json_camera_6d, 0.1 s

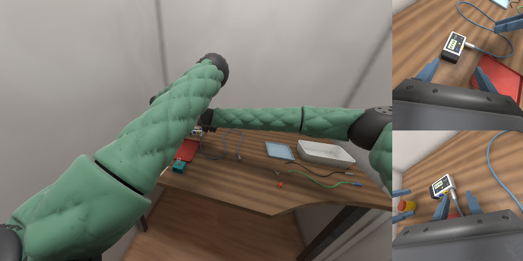R 69 -13 817, 4 22 97, 91 40 -13, 40. L -98 -58 907, 74 58 34, 5 47 -88, 84. Camera 495, 0 -87 -49
{"right": {"position": [0.069, -0.013, 0.817], "rotation": [0.417, -0.890, 0.186, 0.908, 0.398, -0.130], "gripper": 0.040}, "left": {"position": [-0.098, -0.058, 0.907], "rotation": [0.672, -0.668, -0.320, 0.045, 0.468, -0.883], "gripper": 0.084}}

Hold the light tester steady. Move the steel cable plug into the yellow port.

{"right": {"position": [0.045, -0.002, 0.849], "rotation": [0.154, -0.969, 0.192, 0.984, 0.133, -0.118], "gripper": 0.040}, "left": {"position": [-0.076, -0.049, 0.937], "rotation": [0.671, -0.620, -0.407, -0.086, 0.481, -0.873], "gripper": 0.084}}
